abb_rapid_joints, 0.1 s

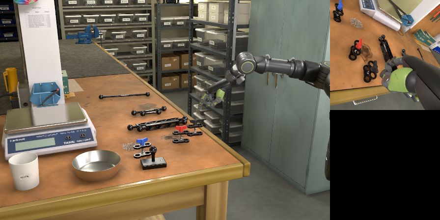R joints 130 76 60 104 -95 -64 26, 530 -267 112, 0 0 -100, 100 4 0, 0, tips 33 71 88, 30 104 107, 6 47 62, -12 44 57, -26 42 54. Torso joints 789. Camera 160 963 535, 41 -86 -32, -90 -43 -1
MoveAbsJ [130.4,76.4,60.5,104.0,-94.7,-63.7,26.0], vmax, fine, tool0;
g_MoveTo 0.0;
Set_thumb [33.0,71.1,87.8];
Set_index [30.3,104.4,107.3];
Set_middle [5.6,46.9,62.4];
Set_ring [-11.7,43.7,57.5];
Set_little [-26.2,42.3,53.7];
Set_torso [788.7];

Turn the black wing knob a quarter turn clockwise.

MoveAbsJ [129.5,76.6,59.6,104.3,-95.6,-62.2,26.5], vmax, fine, tool0;
Set_thumb [33.2,70.8,88.2];
Set_index [30.3,104.3,107.4];
Set_middle [5.6,46.5,62.4];
Set_ring [-11.6,43.7,58.1];
Set_little [-25.9,42.6,54.1];
